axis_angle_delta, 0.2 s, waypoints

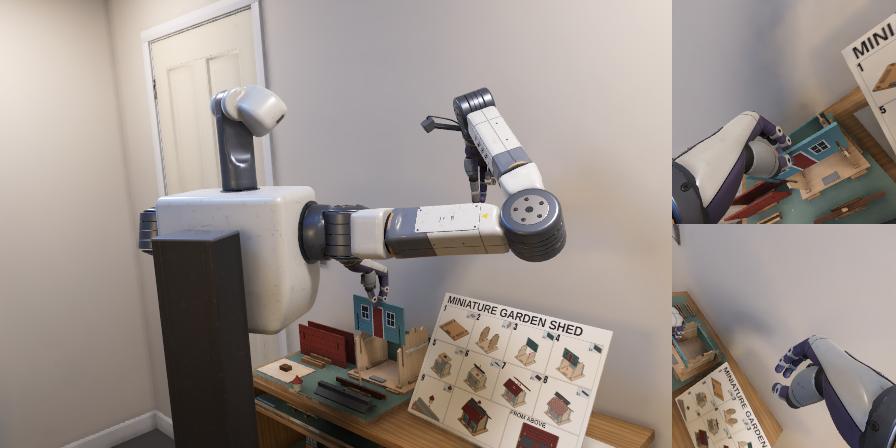R 364 -424 509, 0 0 -100, 100 0 0, 14, tips 15 32 124, 23 61 126, 6 61 125, -10 40 66, -21 39 59. L 422 -150 231, 5 -2 -100, -91 41 -5, 0, tips 15 -40 125, 24 -54 126, 7 -55 125, -10 -42 56, -22 -41 51. Base. Camera -943 -630 668, 91 39 -15, 38 -92 -7

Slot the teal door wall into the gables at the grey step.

right position: 0.0 0.0 0.0; gripper: 1.4; thumb: 0.0 0.0 0.0; index: 0.0 0.1 0.0; middle: 0.0 0.1 0.0; ring: 0.0 0.0 0.0; little: 0.0 0.0 -0.1
left position: 0.0 0.1 -0.4; rotation: -0.66 0.48 0.58 0.9; thumb: 0.2 -1.8 -0.7; index: -0.2 0.8 -0.3; middle: -0.1 0.8 -0.4; ring: 0.0 0.1 0.1; little: 0.0 0.0 0.0
base: 0.0 0.0 0.0
